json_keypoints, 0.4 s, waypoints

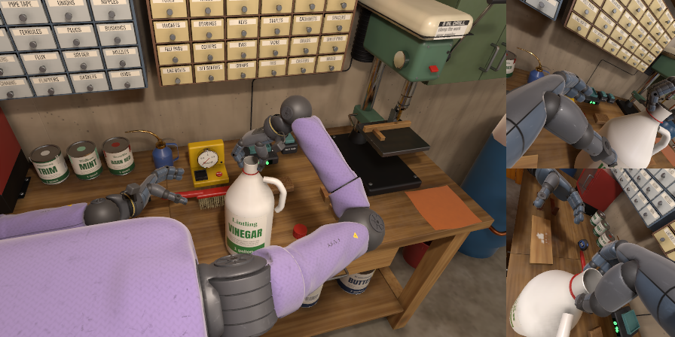R 443 -387 352, -1 -1 -100, 65 76 -1, 32, tips 17 17 105, 26 64 107, 7 64 107. L 433 -197 318, 1 -94 -33, -100 -1 0, 83, tips 17 11 104, 26 -92 107, 7 -92 107. Camera -219 -194 918, 73 -22 -64, -26 -97 4
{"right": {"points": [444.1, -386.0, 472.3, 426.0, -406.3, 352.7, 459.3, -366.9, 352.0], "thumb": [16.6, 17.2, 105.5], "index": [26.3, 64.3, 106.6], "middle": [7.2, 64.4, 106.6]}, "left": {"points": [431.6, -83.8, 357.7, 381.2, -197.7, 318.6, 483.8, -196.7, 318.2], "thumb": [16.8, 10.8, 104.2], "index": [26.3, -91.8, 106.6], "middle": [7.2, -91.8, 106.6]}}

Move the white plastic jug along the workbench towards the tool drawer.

{"right": {"points": [435.5, -313.5, 469.0, 422.0, -327.9, 349.2, 445.9, -299.6, 348.8], "thumb": [17.8, 33.5, 102.0], "index": [26.3, 52.3, 103.3], "middle": [7.2, 57.3, 105.3]}, "left": {"points": [431.9, -89.9, 337.6, 381.5, -206.0, 305.8, 484.0, -205.2, 305.5]}}
